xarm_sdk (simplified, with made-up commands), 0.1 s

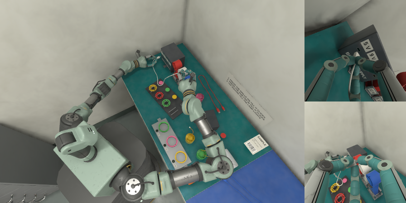R 642 -43 344, 72 67 -19, 42 -64 -64, 10, tips 0 -13 146, 12 7 146, -11 5 147. L 804 325 69, 90 -39 -19, 18 -7 98, 1, tips 0 6 146, 6 -3 146, -11 -6 146. Base. Camera 127 -326 1116, 31 35 -88, 64 -76 -8
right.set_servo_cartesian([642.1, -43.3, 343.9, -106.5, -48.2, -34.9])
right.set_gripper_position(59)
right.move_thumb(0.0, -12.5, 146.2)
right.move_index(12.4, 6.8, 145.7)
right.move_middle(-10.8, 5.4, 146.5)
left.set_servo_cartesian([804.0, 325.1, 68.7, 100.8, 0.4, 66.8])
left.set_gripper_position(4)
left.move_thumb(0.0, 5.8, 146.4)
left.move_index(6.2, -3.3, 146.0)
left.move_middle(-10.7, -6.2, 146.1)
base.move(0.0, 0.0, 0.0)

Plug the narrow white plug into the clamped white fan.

right.set_servo_cartesian([642.3, -43.2, 343.8, -106.5, -48.2, -34.9])
right.set_gripper_position(0)
right.move_thumb(0.0, -6.9, 144.4)
right.move_index(8.2, 4.1, 143.7)
right.move_middle(-5.6, 0.5, 143.5)
left.set_servo_cartesian([805.5, 324.7, 69.5, 100.8, 0.4, 66.9])
left.set_gripper_position(0)
left.move_thumb(0.0, -0.2, 143.5)
left.move_index(-1.2, 1.1, 141.4)
left.move_middle(-3.0, -1.7, 142.4)
base.move(0.0, -0.1, 0.0)
